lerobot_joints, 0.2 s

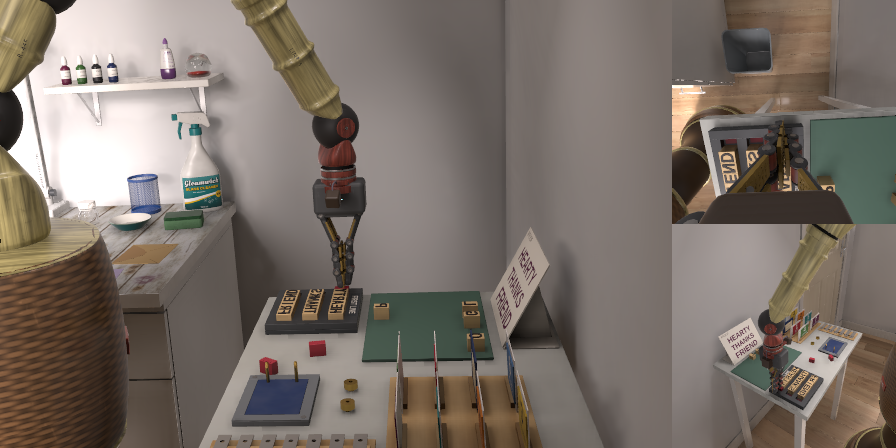R joints -10 32 31 88 0 30 -57, 604 104 47, 0 0 -100, 92 -39 0, 0. Torso joints 238. Base. Camera 178 -1300 550, 27 92 -27, 95 -30 -6
{"j1.pos": -10.2, "j2.pos": 31.7, "j3.pos": 30.9, "j4.pos": 87.5, "j5.pos": -0.1, "j6.pos": 29.6, "j7.pos": -56.8, "grip.pos": 0, "t1.pos": 238.1, "forward.pos": 0.0, "left.pos": 0.0, "turn_left.pos": 0.0}

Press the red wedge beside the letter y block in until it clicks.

{"j1.pos": -10.2, "j2.pos": 32.6, "j3.pos": 31.1, "j4.pos": 87.0, "j5.pos": -0.1, "j6.pos": 28.9, "j7.pos": -56.8, "grip.pos": 0, "t1.pos": 238.0, "forward.pos": 0.1, "left.pos": 0.1, "turn_left.pos": 0.0}
